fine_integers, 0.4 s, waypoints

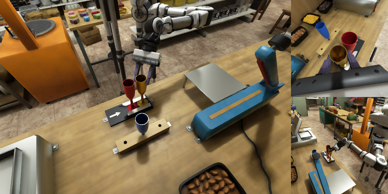R 702 -239 164, 47 -54 -69, -75 -66 0, 44. Base. Camera 1094 -413 572, -57 28 -77, 46 88 -3
70176,-23889,16434,23960,-10796,10151,4429,0,0,0

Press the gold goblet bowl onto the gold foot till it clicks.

70094,-23846,16221,23941,-10809,10199,5729,4,-3,0
